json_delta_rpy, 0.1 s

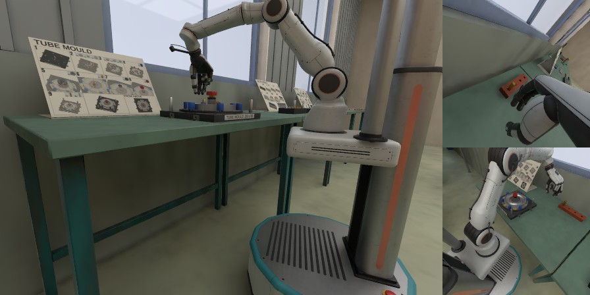R 709 -189 947, 0 0 -100, 0 -100 0, 40, tips 21 36 176, 34 97 178, 9 97 178, -14 57 93, -30 55 85. Base. Camera 161 920 888, 33 -92 -21, -94 -34 3

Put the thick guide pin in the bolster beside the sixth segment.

{"arm": {"position": {"x": 3.1, "y": -26.8, "z": -2.2}, "grip": 0.30}}
